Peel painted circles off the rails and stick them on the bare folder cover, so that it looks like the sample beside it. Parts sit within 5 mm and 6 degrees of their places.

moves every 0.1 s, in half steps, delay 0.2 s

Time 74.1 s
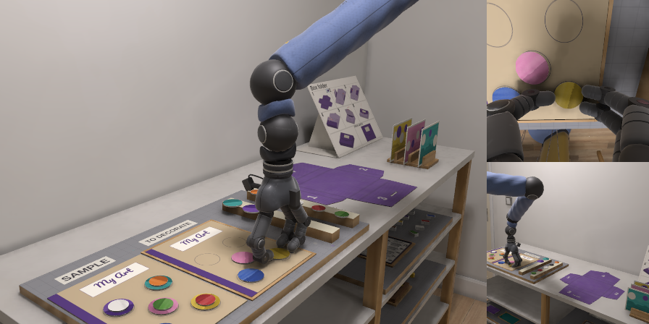C516 R518613482501600501566498575040t500468659i515531660m485531660e597467522

Rt500503499i500497499m500497499
Rt500501500i500499500m500499500
Rt500499500i500501500m500501500
Rt500498500i500502500m500503500
Rt500497500i500503500
R501496498i500502500
Rt500498500
Rt500498500m500501500
R503496499t500499500
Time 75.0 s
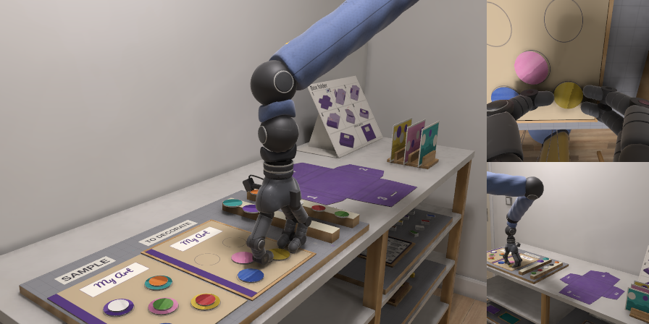C516 R518613482501600501566498575046t500466659i515534660m485533660e597467522

R505488503503500499500
R511480508505500496500
R523482521509500491500e496494500
R530490532513500489500e488494498
R522502523511500492500
R510510507
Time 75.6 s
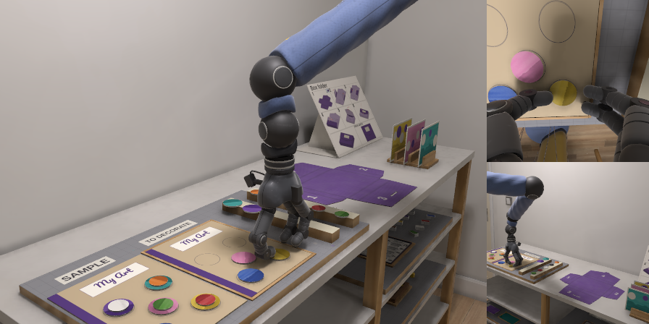C516 R520611485504600505565494575047t500464659i515534660m485534660e597466522

R503510499
R503506499
R503506499
hold
hold
